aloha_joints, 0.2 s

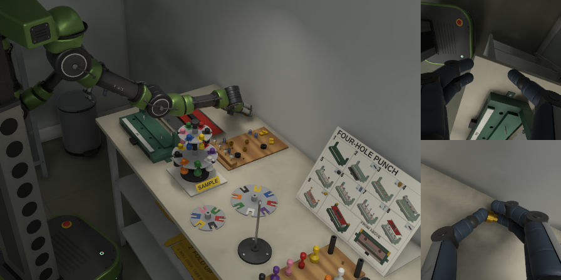R joints 19 45 40 44 -69 27, 834 -387 818, 76 -11 -64, 14 -93 33, 7, tips 0 -12 144, 12 9 145, -12 14 147. L joints -29 -7 139 -18 -95 -159, 392 87 897, 0 0 -100, 100 -1 0, 49, tips 0 33 145, 12 -32 146, -12 -33 146. Torso joints 557. Base. Camera -719 -1515 2038, 62 53 -58, 66 -75 2
[-0.504, -0.124, 2.421, -0.312, -1.653, -2.773, 0.39, 0.000, 0.033, 0.145, 0.012, -0.032, 0.146, -0.012, -0.033, 0.146, 0.335, 0.777, 0.697, 0.765, -1.198, 0.465, 0.05, 0.000, -0.012, 0.144, 0.012, 0.009, 0.145, -0.012, 0.014, 0.147, 0.557, 0.000, 0.000, 0.000]

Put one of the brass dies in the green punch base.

[-0.505, -0.125, 2.421, -0.312, -1.653, -2.773, 0.39, 0.000, 0.033, 0.145, 0.012, -0.033, 0.146, -0.012, -0.033, 0.146, 0.335, 0.776, 0.700, 0.764, -1.199, 0.467, 0.03, 0.000, -0.011, 0.144, 0.012, 0.009, 0.145, -0.012, 0.010, 0.146, 0.557, 0.000, 0.000, 0.000]
